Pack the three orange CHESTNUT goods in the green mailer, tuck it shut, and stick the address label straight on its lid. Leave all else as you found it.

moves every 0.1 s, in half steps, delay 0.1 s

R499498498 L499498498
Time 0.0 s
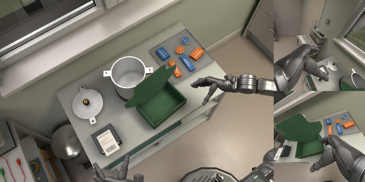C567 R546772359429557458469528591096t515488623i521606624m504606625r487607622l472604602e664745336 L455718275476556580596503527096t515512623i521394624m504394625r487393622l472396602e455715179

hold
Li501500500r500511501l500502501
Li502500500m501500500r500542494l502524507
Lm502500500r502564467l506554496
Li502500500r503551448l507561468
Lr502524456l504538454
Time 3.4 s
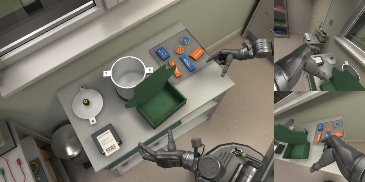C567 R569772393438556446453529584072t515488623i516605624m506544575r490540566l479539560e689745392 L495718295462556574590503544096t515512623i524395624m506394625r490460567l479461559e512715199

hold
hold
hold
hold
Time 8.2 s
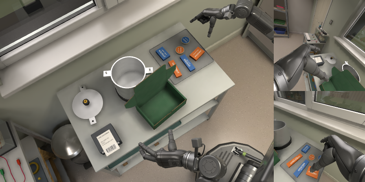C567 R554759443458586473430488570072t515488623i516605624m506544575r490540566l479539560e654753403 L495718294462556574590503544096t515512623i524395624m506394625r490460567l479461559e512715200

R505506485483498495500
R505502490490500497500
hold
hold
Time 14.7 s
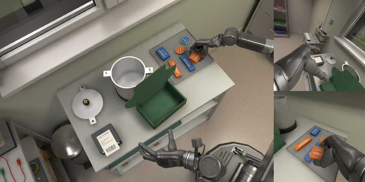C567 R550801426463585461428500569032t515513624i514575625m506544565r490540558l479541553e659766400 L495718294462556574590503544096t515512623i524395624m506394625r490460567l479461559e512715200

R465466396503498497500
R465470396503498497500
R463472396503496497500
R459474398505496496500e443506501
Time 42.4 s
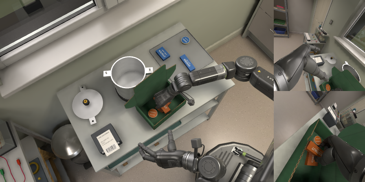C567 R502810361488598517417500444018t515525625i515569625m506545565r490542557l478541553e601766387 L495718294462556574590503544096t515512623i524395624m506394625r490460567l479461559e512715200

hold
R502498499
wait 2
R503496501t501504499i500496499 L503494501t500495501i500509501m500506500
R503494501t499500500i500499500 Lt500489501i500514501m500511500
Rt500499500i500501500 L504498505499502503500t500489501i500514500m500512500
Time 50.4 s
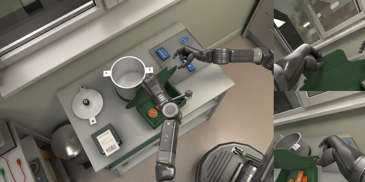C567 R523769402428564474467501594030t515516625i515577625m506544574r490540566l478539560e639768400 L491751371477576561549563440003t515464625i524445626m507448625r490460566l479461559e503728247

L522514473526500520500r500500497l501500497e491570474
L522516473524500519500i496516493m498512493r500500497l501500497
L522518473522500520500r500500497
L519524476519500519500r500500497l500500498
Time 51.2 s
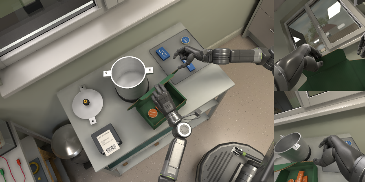C567 R523769401428565474467500594030t515516625i515577625m506544574r490540566l478539560e638768400 L499756361461544581529589465000t516460623i525446625m506448625r490460559l479461553e501753238

L504548494504500505500e505534496
L501542497r500499499l500499499
L501532497501500502500
L501526496t503476489i496512495r499499499l500499499
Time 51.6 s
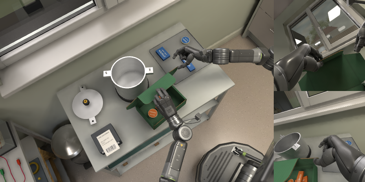C567 R523769402428565474467501594030t515516625i515577625m506544574r490540566l478539560e638768400 L500762360460540582526591468000t515461623i524449624m506449624r490459558l479460552e502760237

L501520497500500500500
L497516499
Lr500499499
hold
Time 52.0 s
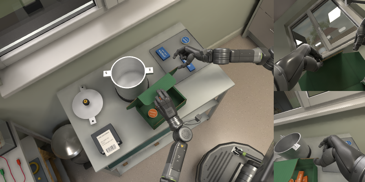C567 R523769401428564474467500594030t515516625i515577625m506544574r490540566l478539560e638768400 L500764359460538583524592470000t514462624i523450625m506448624r490458557l478459551e503762236

hold
Rt500503499i500498500 L501516497494498496500t502486494i499506497m500507497
R501496497t500508499i500494500m500500498r500500498l501500498 L504520494489496493500t500499500i500501500m500501500
R503496497501500502500t500503500i500498500m500500501r499500500l501500500 L507526491483494489500t500501500i500499500m500499500
Rt500499500i500501500m500500501r500500501 L509532490478494485500t500501500i500499500m500499500
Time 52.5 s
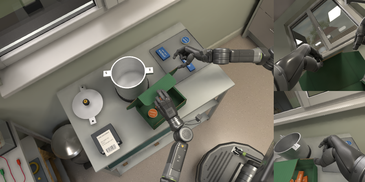C567 R523769401428565474467501594026t515519624i515575625m506544573r490540566l479539559e638768400 L501765359459540582526591468001t514464624i524449625m506447624r490458556l478459551e503762236

Rr500500501l500500501 L510536492472494482500t501500499i499498499m500500499e494472506
L507538495472496480500t501499499i500498500m499500500e495466510
L501540502471498479500t501502498i500489500m499495500r500501502l500501502
R499498498 L494538508474498480500t502506498i500484500m499489501r500502506l500502505
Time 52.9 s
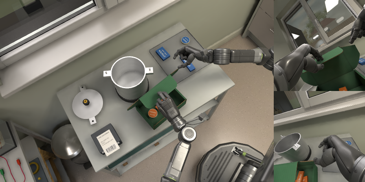C567 R523768401427564475467500594027t515518624i515576625m506544574r490540566l479539560e639768400 L502769357459553574534584458013t513471625i524446625m506441624r490458556l478459551e502757237

L491534512479500482500t502513498i500481500m500484500l500501504
L493520509485500488500t501511500i500486500m500484499
L497504503490500491500m501489499r500500502l501501503
L500490500494500494500t500501501m501495500r500500502
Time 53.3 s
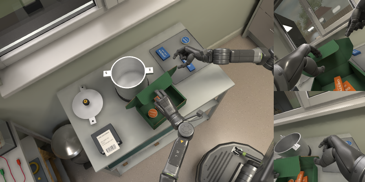C567 R523769401428564474467500594027t515518624i515576625m506544574r490540566l479539560e639768400 L501777359466569564544572446044t515482623i524426625m505421625r490460562l478460555e501753240

L501470497496500495500m501500501r500500502l501501503
L499452496495500493500m501502501r500500502
L489438493494500489500m500504501r500500502l500500502e495442493
L476432487494500483500m500505500r500500502e497436486
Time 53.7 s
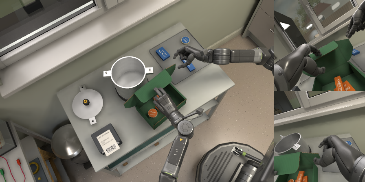C567 R523768401428564475467500594027t515518624i515576625m506544574r490540566l479539560e639768400 L501772358469573561547568443049t515483624i524424625m507417625r490460564l479461558e501749240

L461440480498498475500m500505500e499446468
L449448471500498470500m500504500
L444460463503498467500
L440472458504498464500
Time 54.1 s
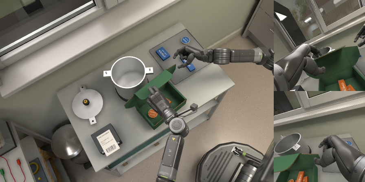C567 R523768401427564475467500594027t515518624i515576625m506544574r490540566l479539560e639768400 L494760355481578559557558442046t515483624i524424625m507422625r490460566l478461560e501737234

L436482457505498462500
L436490457505498462500
L435502460504496463500e504482471
L433510467504496463500e503490480
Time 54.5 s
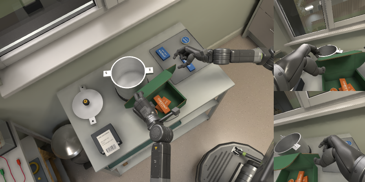C567 R523768401428564474467500594027t515518624i515576625m506544574r490540566l479539560e639768400 L482756347501579561571543444045t515483624i524424625m507423625r490460566l478461560e501734225

L432518478504496463500e501502496
L431526486505498462500
L433532496505498462500
L436536504504498464500
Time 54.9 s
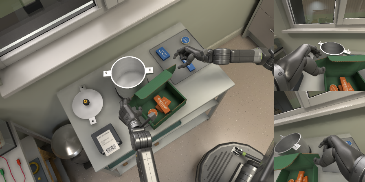C567 R523768401428564475467500594027t515518624i515576625m506544574r490540566l479539560e639768400 L470759343518576563580526446045t515483624i524424625m507423625r490460566l478461560e501734223

L446534511504498469500
L457528511503498473500
L469518509503498480500
L481512505502498487500
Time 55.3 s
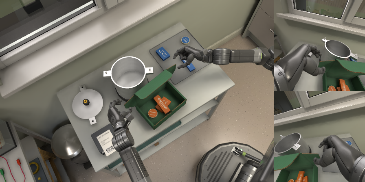C567 R523768401428564475467500594027t515518624i515576625m506544574r490540566l479539560e639768400 L458766344534568565585507448045t515483624i524424625m507423625r490460566l478461560e500742232

L492506503
hold
hold
hold
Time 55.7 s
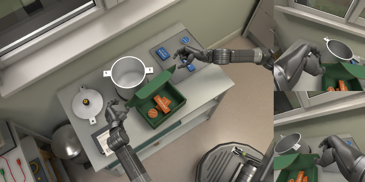C567 R523768401428564475467500594027t515518624i515576625m506544574r490540566l479539560e639768400 L454769346540564566586500448045t515483624i524424625m507423625r490460566l478461560e500745236

hold
hold
R502498499
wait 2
R499502498t500505500i500496500 L504500501t500495500i500504500m500505500
R496506495 L510506503
R490514489t500505500i500496500 L515514507i500504500m500505500
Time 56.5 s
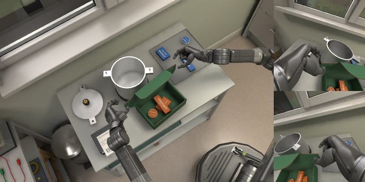C567 R523768401428564475467500594027t515518624i515576625m506544574r490540566l479539560e639769400 L454769346539564566586500449045t515483624i524424625m507423625r490460566l478461560e500744236

R486518486502502499500t500504500i500496500 L519518510t500496500i500504500m500505500
R486520484t500503500i500496500 L519518512t500496500i500504500m500505500
R486518486t500503500i500496500 L519518512t500496500i500504500m500505500
R492512490t500503500i500496500 L516512509t500496500i500504500m500505500
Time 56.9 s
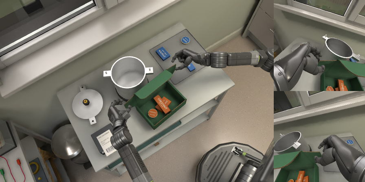C567 R520772399428564476468500595018t515524624i515570625m506544574r490540566l479539560e636771399 L457772348539564566586500449032t515477624i524430625m507431625r490460566l478461560e500746236

R495506493t500503500i500496500 L510506505t500496500i500504500m500505500
R499502496t500504500i500496500 Lt500496500i500504500m500505500
Rt500504500i500496500 Lt500495500i500504500m500505500
Rt500504500i500496500 Lt500495500i500504500m500505500
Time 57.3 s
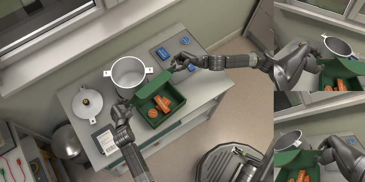C567 R519774398428564476468499595013t515527624i516566625m506544574r490540566l479539560e635772398 L459774350539564566586500449023t515473624i524434625m507437625r490460566l478461560e500746236

Rt500503500i500495500 Lt500495500i500504500m500505500
Rt500503500i500495500 Lt500495500i500504500m500505500
Rt500504500i500495500 Lt499495500i500504500m500505500
R503496497500502500500t500504500i501495500 L503498497502496499500t499495500i500504500m500505500
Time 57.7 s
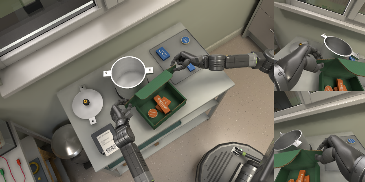C567 R519775398428565476468499595005t515532624i516560626m506544574r490540566l479539560e635772398 L459774349539564566586500449010t516466625i524440625m507443625r490460566l478461560e500746236

R502496495499508503500t500504500i501495500 L505498496502492499500t500495500i500504500m500505500e499486492
R506498492499514503500t500504500i501495500 L508498493502486499500t500500499i500504500m500500499
R507500489499522503500t499504500i500495500 L510498492502478499500t500500499i500505500
R508500487499528504500t499504500 L514500491505472496500i500505500
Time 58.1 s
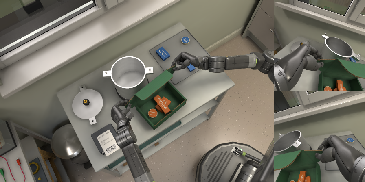C567 R519775397426564478471500596000t515536624i516555626m506544574r490540566l479539560e634773398 L459774349537564568588500452004t515463625i524444625m507446627r490460566l478461560e500744234

R508500482501530508500t500504499i500495498e476516487 L517500488508470497500t500495499i499501500m499504499e501478478
R510500480500530511500t502513495i503485494m500500497r500500498l500500498 L521500488509470497500t501486496i498504498m499509497r500500498l500499498
R508500476500532513500t504522490i505477489r500500497 L524500489511470496500t503479492i498507496m499513494r500500497l501500497
R507500472499532515500t504524489i505475488m500500497r500500497l501500497 L528502490516468496500t504476490i498509495m499515492l501499497
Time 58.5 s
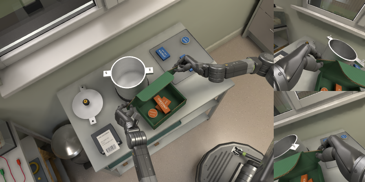C567 R520775395420560494492499600000t514538624i517553626m506544574r490540566l479539559e630776395 L462775347522560577596501472001t514462624i523448625m506444626r490460566l478461559e500739229

R502500465500532517500t505524490m500500497r500500497 L533502490518468498500t504478491m498516492r500500497l501499497
R500500460503530520500t505522490m500500497r500500497l501501497 L538500495523470498500i498510496m497516492r500500497
R495502455504528522500i505475487m500500497r500500497 L543498502523472498500l500500498
R491502457504522522500t505521491i505474487m500500497r500500497l500500498e456524465 L545500507523476498500i498511495m500514493r500500497l500500498
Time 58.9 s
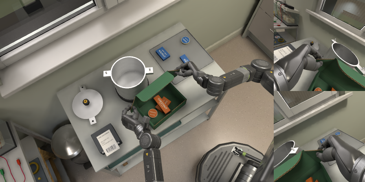C567 R521775390414550514515499599000t514541623i516553626m506544570r490540562l479540556e623783390 L467775345505550586600501494000t514459623i523448624m505446625r490460562l479460555e501750224

R485504459504518518500m500500497r500500497l500500498e456518465 L545500514521480499500t504478490m500511495l500500498
R482504462504516516500e458516466 L544502516520484501500t502476489m500508496r500499497l500499498e509552524
R479504461504512516500i505475487m500500497r500501498l500501498e459520462 L547502519516488503500e512560528
R483506464505510513500e469528460 L545506518513490502500e515564529
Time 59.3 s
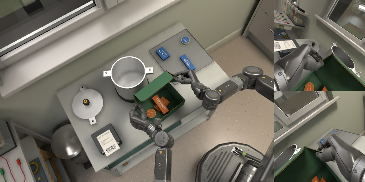C567 R519775383412538528530500595000t516540624i517552626m506544566r490540559l479540553e615787383 L473775346490538592599501510000t516461624i524447625m505449624r490460559l479460553e502760226

R489508464505506509500e478530461 L543508514511490502500i496513494r500499498l500499498e516558526
R495514463506500506500m500501498r499501499l500501499e489532464 L544512510510492503500e518556521
R502518463506496506500e503538467 L546516503508492504500t500477490e522560515
R505524462506494504500t501521491r500501499l500501499e513544466 L544520497506494506500r499498499e527562510
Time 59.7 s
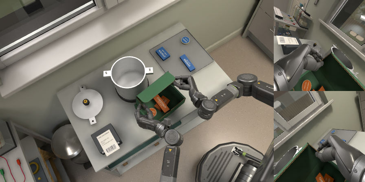C567 R518777378412531537538498592000t517540624i516556626m506544564r490541557l478541552e610793376 L478777346478531593598502522000t517461624i524445625m505446624r490458556l478458551e505771230

R508526463506492504500e519544465 L540522494506494506500e530564506
R509530465505492502500e526544465 L538526493504494505500e532562506
R510532469505492502500t500521491i506470486r499502499e530544466 L533530492504492505500e536562506
R511536471504490501500e534544464 L531534491502494506500e537560504
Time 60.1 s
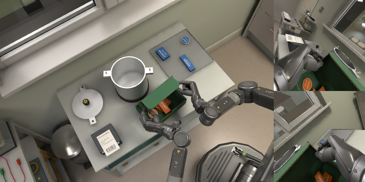C567 R521781374412525540539495592000t517540624i516556626m506545563r490542556l478542551e614801369 L483780342468525591595506532001t515461624i524444625m505446625r490457556l478458551e511783231

R512538474504490501500e537542466 L526536491501494504500e539558501
R513540476504492501500e537536472 L521536488499494504500e537550497
R512540481504492499500e534524483 L514538486499494503500e531538493
R512538485503492497500 L508538487498496501500e528532490
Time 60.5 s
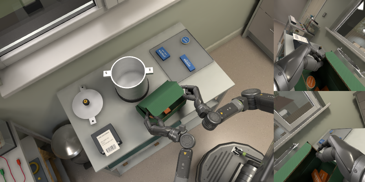C567 R525786370411521540539491592000t514539624i516555626m506545562r489543556l478542551e620809363 L487786338459520589591509540000t515461624i524445625m505448625r490457556l478458551e518795231

R511536490t505523490 L503534486496498501500e525528487
R509530490499494496500 L500528487t502476489i497514494m500507496e521522486
R506524492 L499522492e511510490
R504518494t506525489i504475487 L499516496
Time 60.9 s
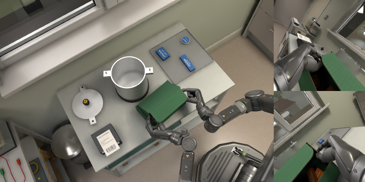C567 R527792369410519539538489592000t513537624i517552626m506545562r489543556l478542551e625812362 L487792335456519588590511543000t514461624i524447624m505449625r490457556l478458551e524800228

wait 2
L500508500
hold
Rt505523491i502479490 Lt502477490i496511496m500506497
R502506493t502510497i500491497 Lt501481492i496509496m501504498
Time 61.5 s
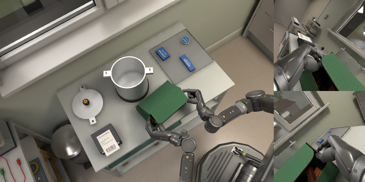C567 R528793369410518539538489592000t513537624i518552625m506545562r489543556l478542551e626812362 L487793334456518588590511542000t514462624i525448624m505449625r490457556l478458551e524801227

R502504493t500499500i500501500 Lt501484494i497508497m501503499
R501504496 Lt501486495i498507498m500502499
R501506497t501498500i500501499 Lt502487495i499505498m500501499
Rt501498500i500501499 Lt502488496i498505498
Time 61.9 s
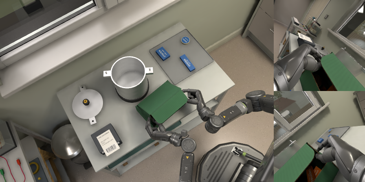C567 R528793369410519538537489592000t513535625i518555626m506545562r489543556l478542551e626812362 L487793334456519588590511542000t514462624i524448624m506448625r490457556l478458551e524801227

R501504496t501496499i500503499m500500501 Lt502489496
R507498489t501491500i498512500m500499505r500499502l500500503 Li499504499m500501500
R517496483t501494500i498513499m500498507r500498506l501498505
R530490483499496498500i497509500m500498508r500498504l501497506 Lt502490497i499503499
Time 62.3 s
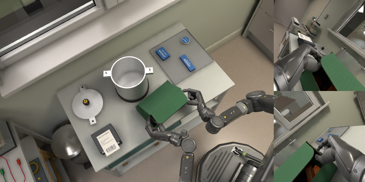C567 R529794367410521537536489593010t514529624i517562625m506544565r490543557l478542552e627812362 L487793334457519588590511542000t514463624i523448624m507448625r490457556l478458551e524801227

R541488490498490494500i499502500m500500506r500498506l500499503
R546482509494484489500i499498501m500500502r500499505l500500502e546488539
R543478531493480486500m500500502l500500502e553474559
R526470550491476482500m500500502e551458571 Lm500501499
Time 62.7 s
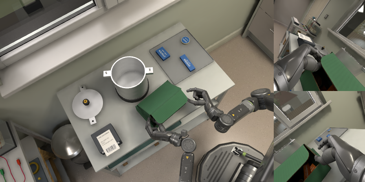C567 R537792366408527529528490596013t514527624i515567626m506543572r490540564l478540557e633812365 L487793334457519588590511542000t514462624i523447624m507448625r490457556l478458551e524801227

R508466565491472480500r500500501e545444577
R488460572490468478500l501500501e530434578
R468462571490468478500e513430572
R452462566489468476500e493430562
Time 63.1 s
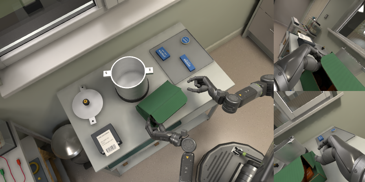C567 R538786377409539511510494599013t514527624i515566626m507543574r490540566l478540559e642802379 L487793334457519588590511542000t515462624i523447624m507448625r490457556l478458551e524801227

R442464557489470476500l500499501e475434549
R433470545490470478500e460442538
R428476530490470478500
R426486507487468477500
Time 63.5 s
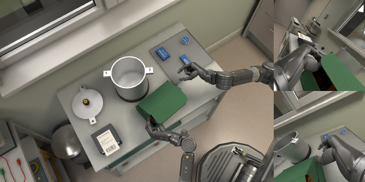C567 R525780389417555486485502599013t514527624i515566626m507543574r490540566l478539560e638788390 L487793334457520588590511542000t515462624i523447624m507448625r490457556l478458551e524801227

R426490482487468477500
R434498458490470478500
R442502440490470478500
R447504434490470478500
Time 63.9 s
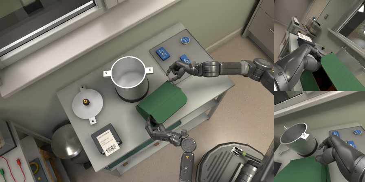C567 R511778384432564465465514593013t514527624i515566626m507543574r490540566l478539560e624781392 L487793334457520588590511542000t515462624i523447624m507448625r490457556l478458551e524801227

R446506432490470478500e427468480
R452508438493474481500
R462512448494478483500
R475516460494484489500
